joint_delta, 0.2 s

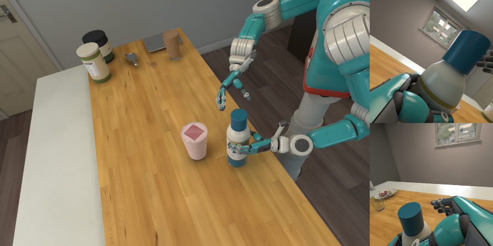R joints 72 -10 -88 77 -107 25 -112, 246 261 322, -53 66 -53, 78 62 0, 63, tips 10 -8 81, 14 69 82, 3 70 83, -8 70 80, -19 69 68. L joints -39 1 33 112 144 -21 -35, 225 292 222, 92 -40 -1, -40 -92 0, 60, tips 9 -3 83, 13 -73 78, 2 -72 82, -9 -72 79, -20 -71 65. Torso joints 624. Camera 169 683 769, 32 -55 -77, -92 -36 -13

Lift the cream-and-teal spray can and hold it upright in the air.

R474450486470425494557500 L488479500512496489494485t503455486i501516503m501523500r502514503l500502501
